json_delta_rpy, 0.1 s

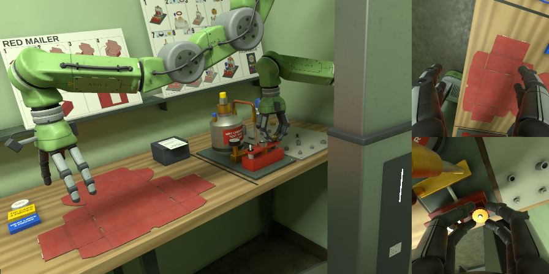R 236 93 88, 0 0 -100, -19 -98 0, 16, tips 18 -16 147, 18 16 147, -18 16 147, -18 -16 147. L 73 763 179, 0 0 -100, 92 40 0, 126, tips 18 74 147, 18 -74 147, -18 -74 147, -18 74 147. Base. Camera -633 701 458, 88 -35 -31, -41 -91 -12

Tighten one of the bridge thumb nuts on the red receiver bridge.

{"right": {"position": {"x": 0.2, "y": -0.2, "z": -0.4}, "rotation": {"roll": 0.0, "pitch": 0.0, "yaw": -0.4}, "grip": 0.05, "thumb": {"thumb_x": 0.0, "thumb_y": 1.4, "thumb_z": 0.0}, "index": {"index_x": 0.0, "index_y": -1.3, "index_z": 0.0}, "middle": {"middle_x": 0.0, "middle_y": -1.3, "middle_z": 0.0}, "ring": {"ring_x": 0.0, "ring_y": 1.5, "ring_z": 0.0}}}
